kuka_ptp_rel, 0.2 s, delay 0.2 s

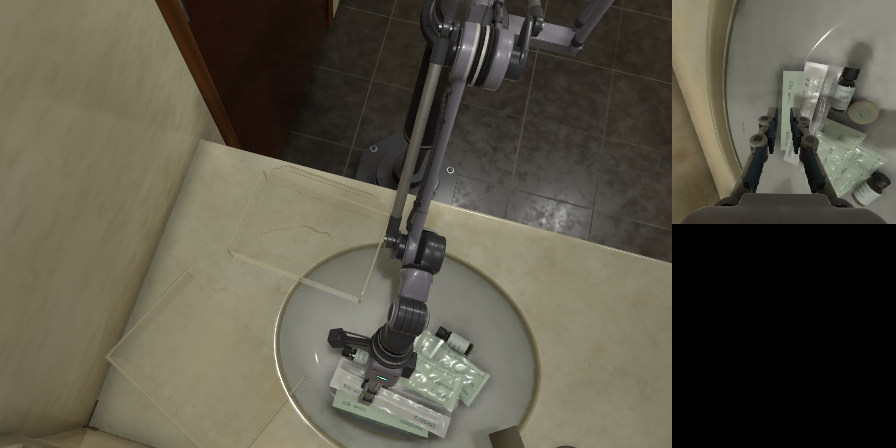R joints -2 65 133 -6 60 -85, 713 2 770, 50 -7 -86, -87 1 -50, 17. Camera 695 -62 1712, -27 -8 -96, -27 96 0

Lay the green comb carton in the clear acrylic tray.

PTP_REL {A1 0.06, A2 0.67, A3 0.02, A4 0.03, A5 0.00, A6 -0.07}
